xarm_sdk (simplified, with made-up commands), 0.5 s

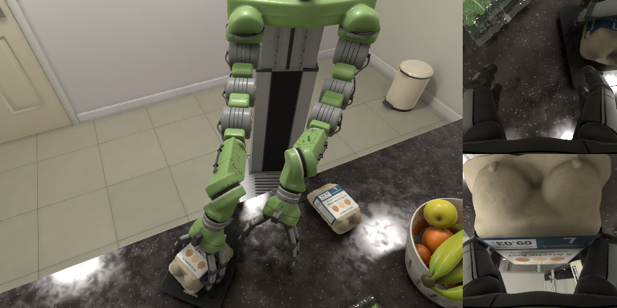R 793 -343 53, 33 -33 -89, 70 71 0, 114, tips 18 -66 147, 18 64 147, -18 65 147, -18 -66 147. L 753 -150 68, 52 -30 -80, -50 -87 0, 126, tips 18 74 147, 18 -74 147, -18 -74 147, -18 74 147. Camera 1111 -242 860, -66 -1 -75, 0 100 -1
right.set_servo_cartesian([793.4, -343.4, 52.8, 179.9, 27.7, 135.3])
right.set_gripper_position(766)
right.move_thumb(18.5, -65.7, 146.6)
right.move_index(18.4, 63.9, 147.1)
right.move_middle(-18.4, 65.0, 147.1)
right.move_ring(-18.4, -66.1, 147.3)
left.set_servo_cartesian([752.9, -150.4, 68.3, 179.9, -36.8, -29.7])
left.set_gripper_position(850)
left.move_thumb(18.4, 74.0, 146.6)
left.move_index(18.4, -74.1, 146.5)
left.move_middle(-18.4, -74.1, 146.5)
left.move_ring(-18.4, 74.1, 146.5)

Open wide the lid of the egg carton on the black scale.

right.set_servo_cartesian([770.7, -315.7, 72.9, 185.2, 24.2, 137.5])
right.set_gripper_position(697)
right.move_thumb(18.5, -58.6, 147.3)
right.move_index(18.4, 56.7, 147.5)
right.move_middle(-18.4, 56.8, 147.4)
right.move_ring(-18.4, -57.0, 147.6)
left.set_servo_cartesian([758.5, -163.5, 62.5, 180.2, -37.1, -30.4])
